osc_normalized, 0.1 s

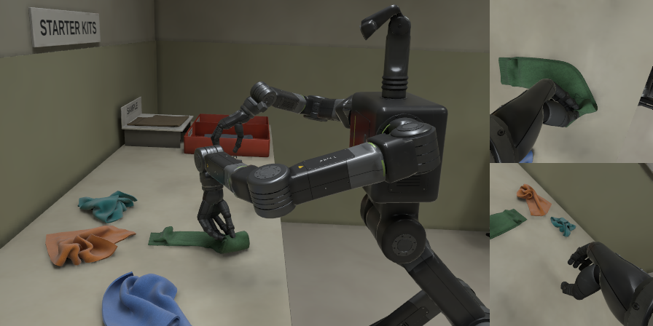R 455 -312 202, 9 1 -100, 99 15 9, 40, tips 15 19 124, 21 74 125, 4 74 125, -13 75 122, -28 77 109. L 431 41 47, -52 50 -69, -49 48 72, 0, tips 15 -37 125, 22 -51 126, 4 -51 126, -13 -47 121, -27 -49 109. Base. Camera 408 1170 602, -1 -96 -29, -100 0 4

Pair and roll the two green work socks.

[0.000, 0.000, 0.000, 0.000, 0.000, 0.000, 0.17, 0.000, 0.000, 0.000, 0.000, 0.000, 0.000, 0.000, 0.000, 0.000, 0.000, 0.000, 0.000, 0.000, 0.000, 0.000, 0.011, -0.018, -0.020, 0.034, 0.032, 0.032, 1.00, 0.000, 0.000, 0.000, 0.000, 0.000, 0.000, 0.000, 0.000, 0.000, 0.000, 0.000, 0.000, 0.000, 0.000, 0.000, 0.000, 0.000, 0.000]
